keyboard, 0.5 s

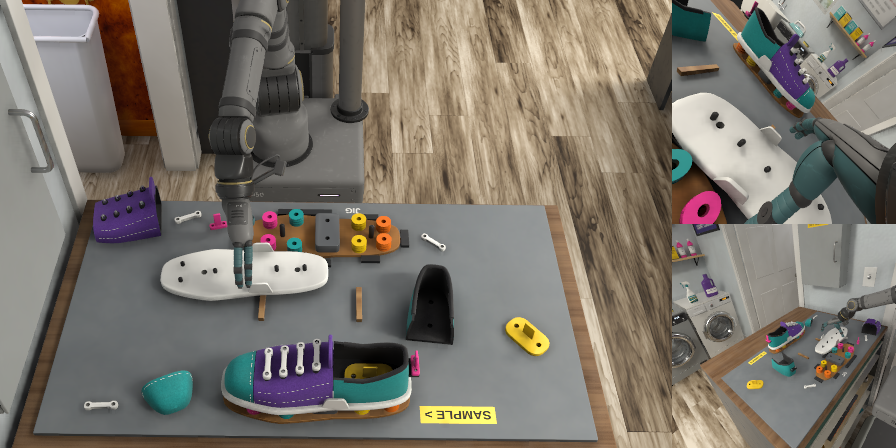R -147 1069 873, 2 100 0, 2 0 -100, 81, tips 13 -24 95, 18 102 96, 3 103 97. Base. Camera 1997, 1 75 67, 100 -1 0

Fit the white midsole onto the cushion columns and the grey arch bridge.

> a4 f2 s2 x1
